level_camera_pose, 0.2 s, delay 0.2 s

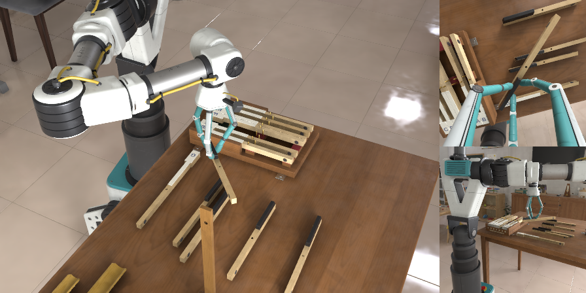R -29 911 1035, 0 100 -4, -96 -1 -29, 22, tips 0 -6 199, 19 12 199, -20 12 200. Base. Camera 1764, -1 66 75, 100 2 0
R493728509500600496404499471022t500500500i500500500m500500500 B500500500

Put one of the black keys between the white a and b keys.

R502728523502600494420498441007t500515494i495489497m506488497
